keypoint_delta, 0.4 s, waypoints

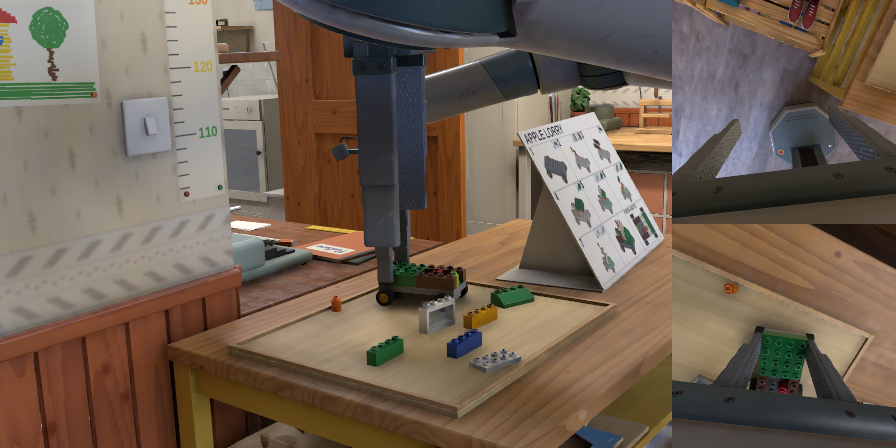R 79 352 1330, -1 100 0, 44 0 90, 63. L 43 122 636, 0 100 0, 24 0 97, 128. Base. Camera 1212, -1 20 98, 100 5 0

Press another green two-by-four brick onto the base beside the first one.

R501501500494501487506501512 L498500503 B500500500
